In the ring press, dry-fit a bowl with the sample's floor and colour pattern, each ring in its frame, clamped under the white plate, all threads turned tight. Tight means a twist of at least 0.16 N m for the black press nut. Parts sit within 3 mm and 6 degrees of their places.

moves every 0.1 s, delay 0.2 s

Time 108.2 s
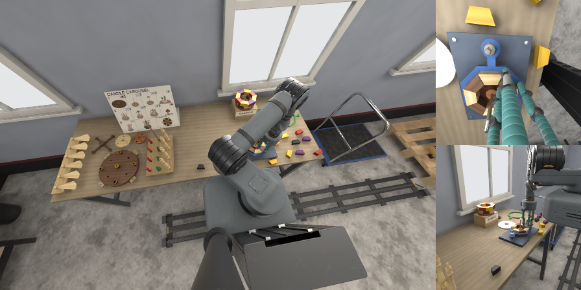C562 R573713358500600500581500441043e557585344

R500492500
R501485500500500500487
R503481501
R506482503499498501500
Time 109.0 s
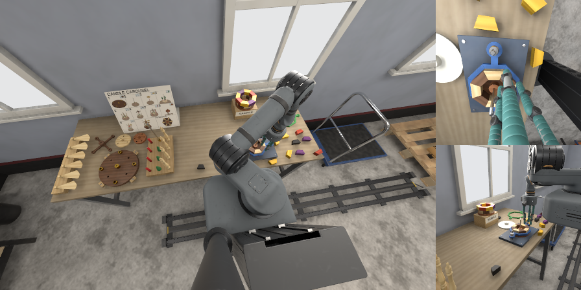C562 R576704360500600500583500444036e557577344

R504497538500480500500
R501501545501476500500
R497505549501473500500
R493509550501471500500
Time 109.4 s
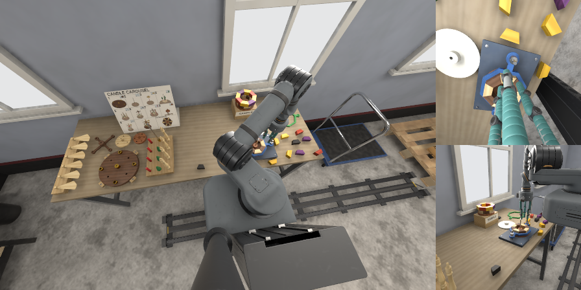C562 R579700373500600499594500465036e556578351

R489513548501472500500
R487516543501475500500
R485517534501481500500
R483518526501486500500
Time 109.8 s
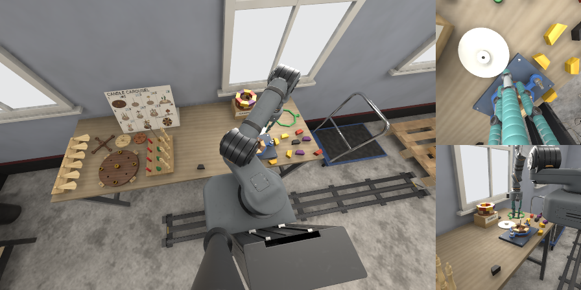C562 R576704395500600499600500506036e555586363

R484517516501491500500
R487514507501496500500
R493507502
R497502500
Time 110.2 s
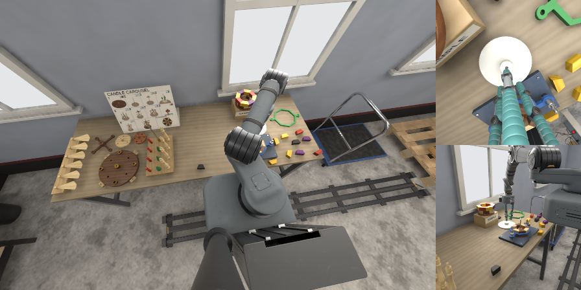C562 R570711407500600499596500529036e551595371

hold
hold
R500500500
hold
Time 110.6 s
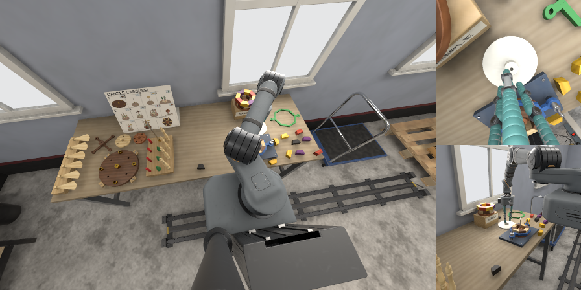C562 R568713407500600500595500530036e550596372

hold
R500499500
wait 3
B500497500
B500488500
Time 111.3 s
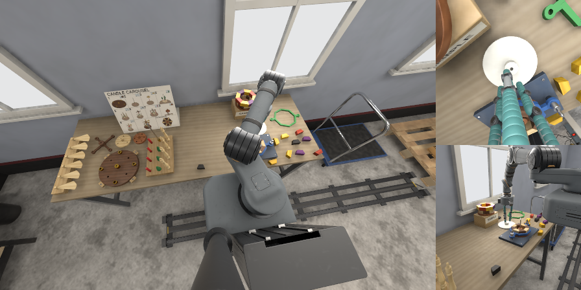C562 R568713407500600500595500530036e550596371

B500475500
B500462500
B501451500
B501443501
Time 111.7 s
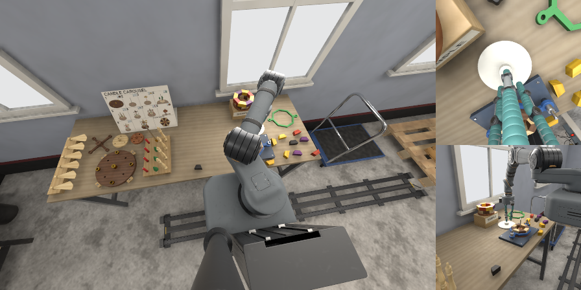C562 R568713407501600500595499530036e551596372

B500439501
B500438500
B500440500
B500445501
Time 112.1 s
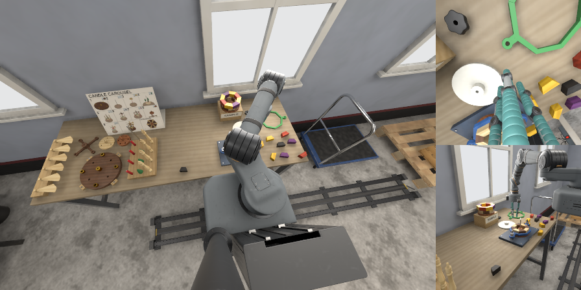C562 R568713407500600500595500530036e546596371

B501452501
B501462500
B500473500
B499487500
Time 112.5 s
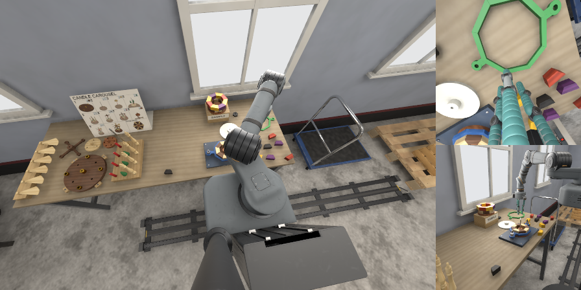C562 R567713407500600500595500530036e547596371

hold
hold
hold
hold
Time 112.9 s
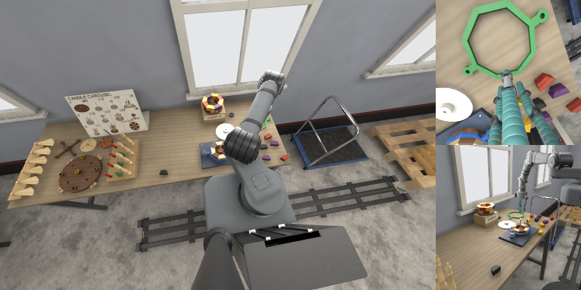C562 R568713407500600500595500530036e550596372

hold
hold
hold
hold
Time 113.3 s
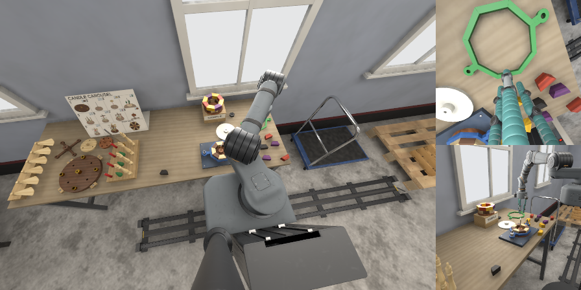C562 R568713407500600500595500530036e549596372

hold
R500501499
R501507497
R502515495
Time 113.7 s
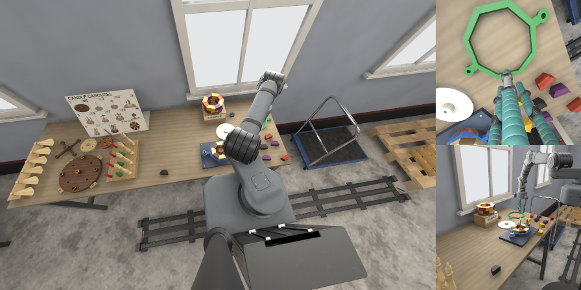C562 R568713407500600500595500530036e550596371

R502523495
R501527497
R500523499
R500514500
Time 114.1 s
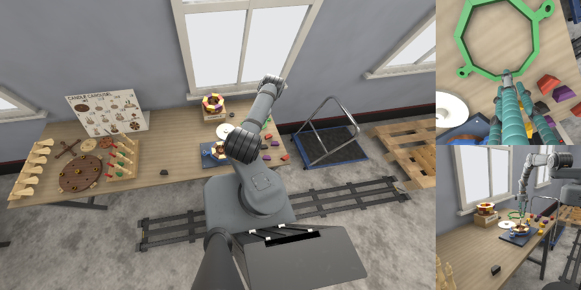C562 R568721405500600499595500530036e551601372

R500506501501500500500
hold
hold
R500500500500500500464
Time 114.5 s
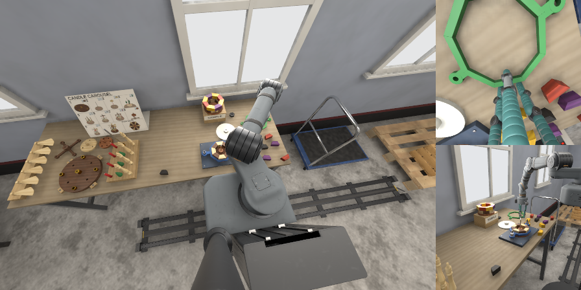C562 R568726405500600500595500530036e552607372

hold
hold
hold
hold
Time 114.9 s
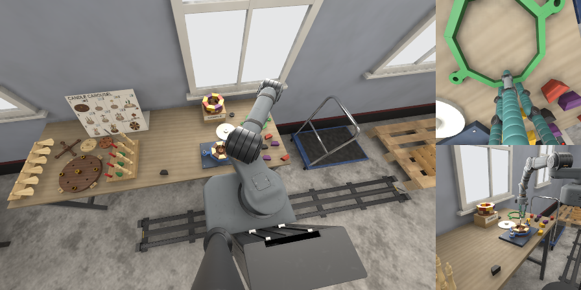C562 R568726405500600500595500530028e552606372

hold
hold
hold
hold
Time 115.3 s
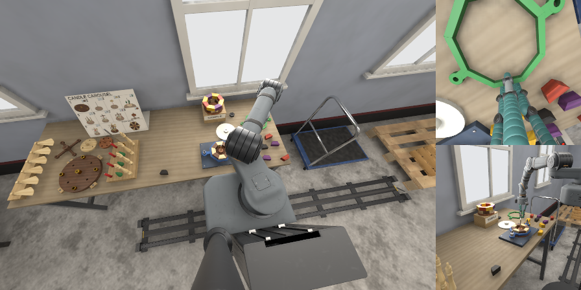C562 R568726405500600500595500530020e552606372

hold
R499490499
R498480498
R494473494
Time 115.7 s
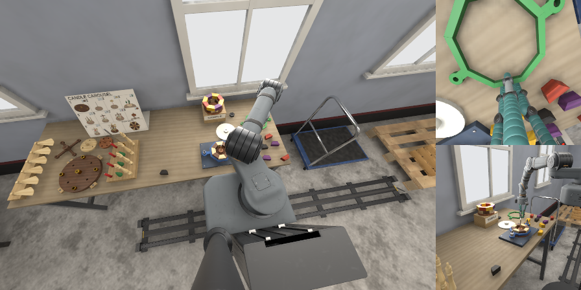C562 R568726405500600500595500530019e552606372

R489471488
R483470483
R478471479
R473471473499501500500
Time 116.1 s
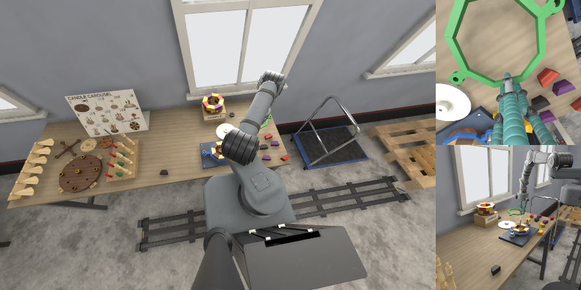C562 R565714402500600501595500530019e549595370

R468471468
R465473465
R463475463e470470473
R461477460e470472472
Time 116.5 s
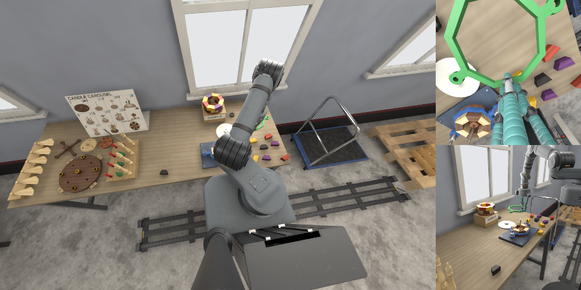C562 R554703391500600501596499529019e540579362

R459479458
R458483457
R458485458499501500500
R459489458
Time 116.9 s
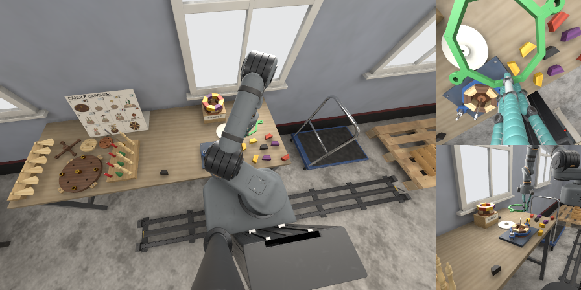C562 R535691372500600501596499529019e527566350

R460493460
R464497464
R468501468
R472505471
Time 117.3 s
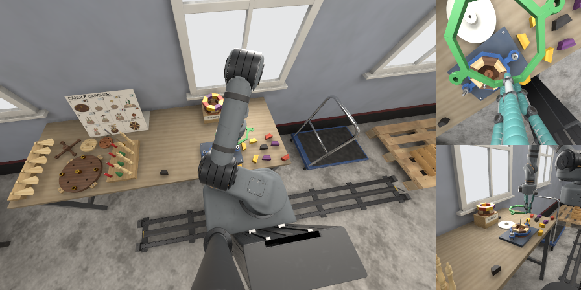C562 R517687355501600501596499528019e514558339

R475508473499501500500
R478512477
R481516481
R485520486
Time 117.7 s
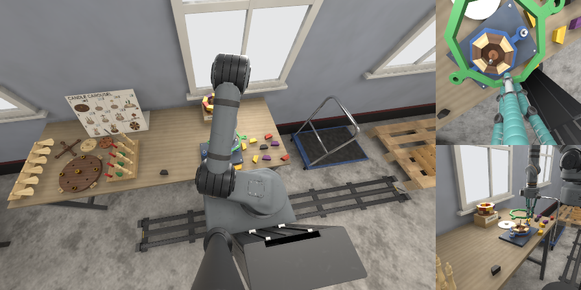C562 R505690342500600500596500528019e505558335

R489523489
R494522493
R497519497
R499511499
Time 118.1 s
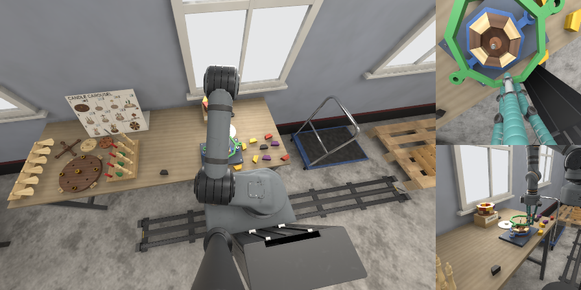C562 R499700336500600500596500528019e499566336

hold
hold
hold
hold
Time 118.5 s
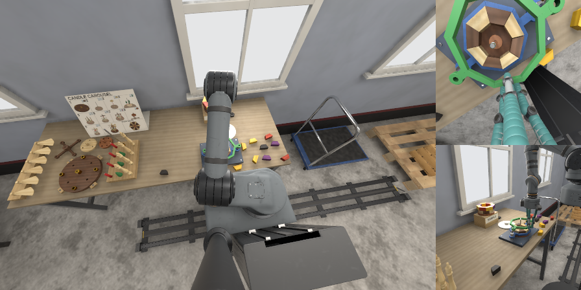C562 R498704336500600500596500528019e499571338

R499501501
R498501503
R497501504500499500500
R496501505
R497502504
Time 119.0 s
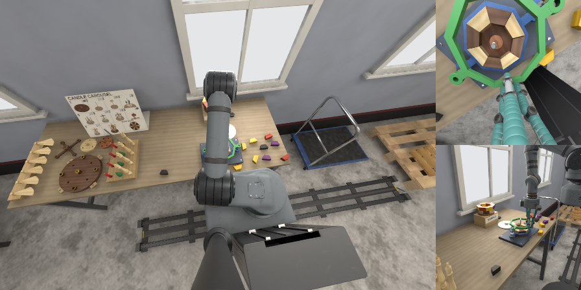C562 R498704336500600500596500528019e498571339

R499503501
R500503500
R501502500
R500503500
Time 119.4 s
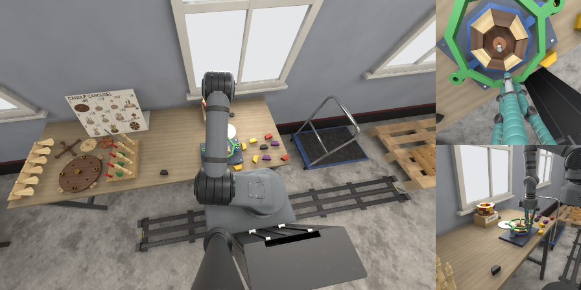C562 R497705338500600500596500528019e497572339

R500504500
R500504500
R500503500
R500504500
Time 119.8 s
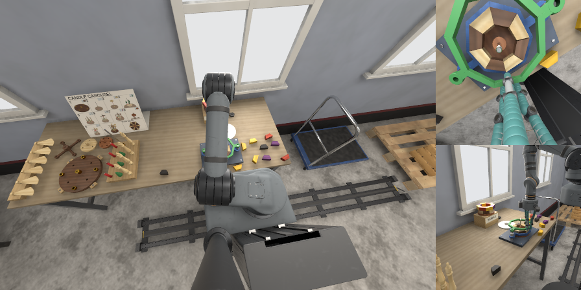C562 R497706338500600500596500528019e497574340

R500504500
R500504500
R500504500
R500505500
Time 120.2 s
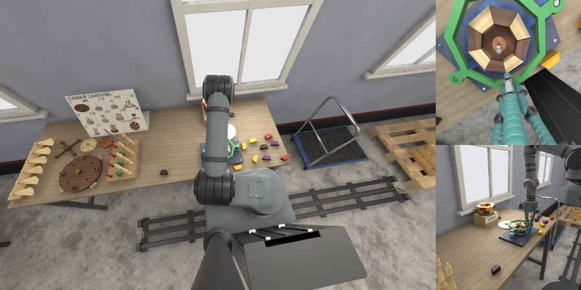C562 R497708338500600500596500528019e497576341

R500505500
R500504500
R500503500
hold
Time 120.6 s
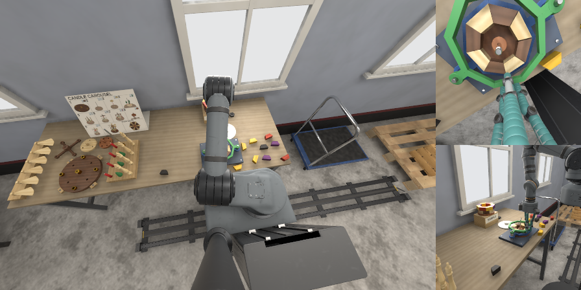C562 R497710338500600500596500528019e497578342

hold
R500501500499500500510
hold
hold
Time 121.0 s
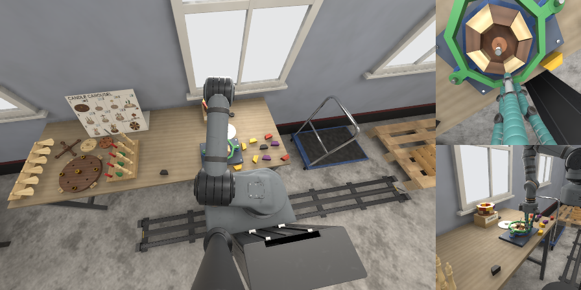C562 R497711338500600501596500529019e498578342

hold
hold
R500494500
R501487500
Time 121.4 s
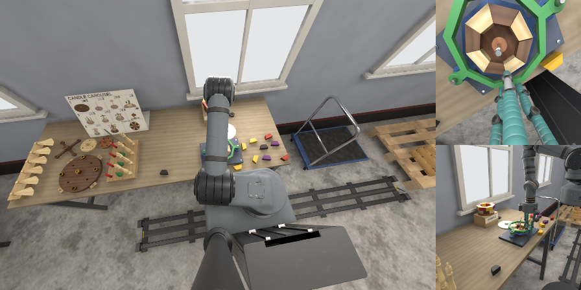C562 R497711338500600500596500529029e498579342

R509483500500502500500
R520484502500504500524
R534488504500508500500
R547492506500512500500
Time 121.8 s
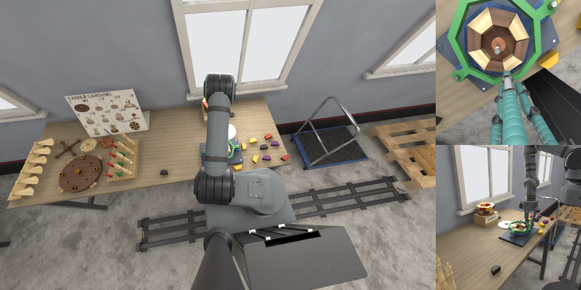C562 R498706338500600500596500527029e499574341

R556496507500516500500
R560500507500520500500
R562504507500522500500e556504497
R562507507499522499500e551507495
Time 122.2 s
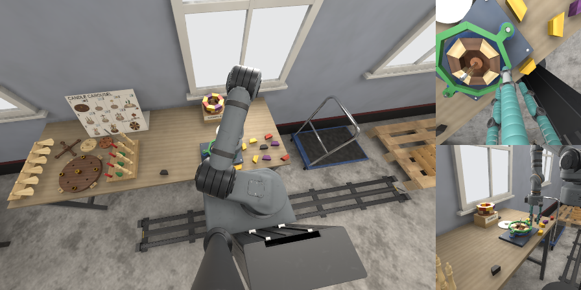C562 R518702340499600500599501510053e519570341

R559510507500520499500e549511500
R553514507500517499500
R545518506500514500500
R536518505500510499500
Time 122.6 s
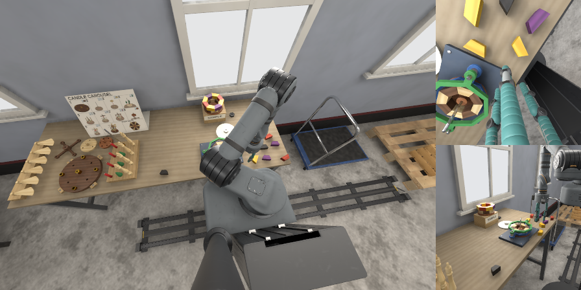C562 R545705342499600500598501478053e543573340

R524518503500506499500
R513517502501503499500
R505512501
R501505501
